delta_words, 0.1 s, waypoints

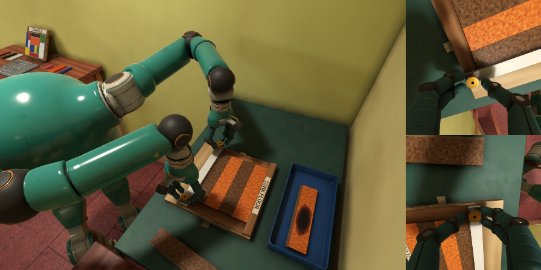R -72 543 349, -1 100 0, -87 0 50, 27, tips 0 -22 145, 12 21 146, -12 22 147. L 33 544 553, -1 100 0, -78 -1 -62, 27, tips 0 23 145, 12 -22 147, -12 -21 147. Base. Camera 585, -3 68 74, 100 5 0

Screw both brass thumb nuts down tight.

R down 4 away 2 ccw 40 close 2t500502500i500498500m500498500 L right 1 down 3 near 1 tipaway 1 ccw 39 close 1t500498500i500502500m500502500 B500500500
